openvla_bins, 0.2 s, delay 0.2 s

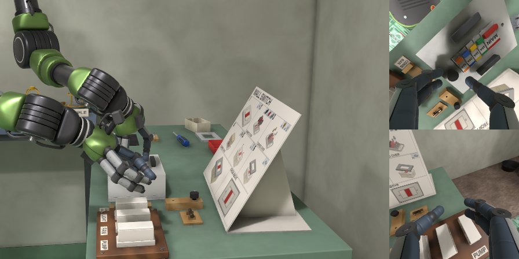R -100 98 1034, 79 61 -3, -20 21 -96, 37, tips 0 -28 145, 12 27 146, -12 26 146. L -144 81 1303, 14 90 41, 58 -41 71, 41, tips 0 30 145, 12 -28 146, -12 -29 147. Base. Camera 468, 2 -98 -22

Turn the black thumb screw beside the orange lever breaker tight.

128 128 128 128 128 128 76 128 128 128 128 128 128 128 128 128 132 126 136 128 128 128 85 128 128 128 128 128 128 128 128 128 128 128 128
